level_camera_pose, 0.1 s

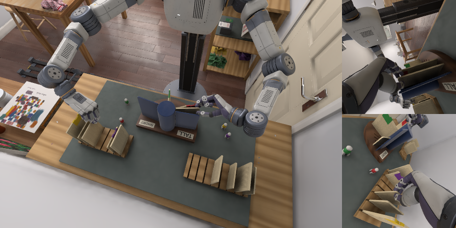R -348 658 306, -6 93 -37, 96 -5 -27, 1, tips 15 37 124, 24 53 126, 6 54 125, -10 40 65, -22 39 59. L 112 621 334, -90 43 2, 0 5 -100, 14, tips 15 -32 124, 24 -61 126, 7 -61 125, -10 -41 63, -21 -40 57. Base. Camera 1678, -1 89 45, 100 1 0
R413665326494593463596495473001t500500500i500500500m500500500r500500500l500500500 L528655334410543502500505400014t500500500i500500500m500500500r500500500l500500500 B500500500

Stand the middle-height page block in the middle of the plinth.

R413664326494593463596495473000t502516494i498491496m499494496r500500497l501500497 L529655334410543502500505400013r500500502l500500502
